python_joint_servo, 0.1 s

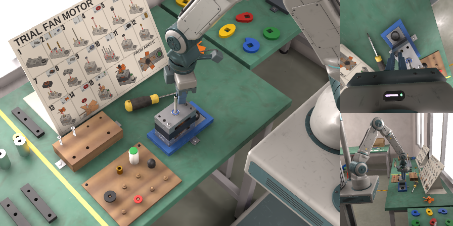R joints -46 30 -22 125 23 29 127, 421 190 110, 0 1 -100, -86 50 0, 9. Torso joints 559. Base. Camera -168 802 1117, 45 -43 -78, -69 -72 0
arm.servo_j([-0.804, 0.519, -0.383, 2.174, 0.408, 0.509, 2.208])
arm.gripper.move(0.009)
torso.move(0.559)
base.move(0.000, 0.000, 0.000)

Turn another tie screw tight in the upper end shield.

arm.servo_j([-0.915, 0.552, -0.512, 2.172, 0.531, 0.538, 2.607])
arm.gripper.move(0.000)
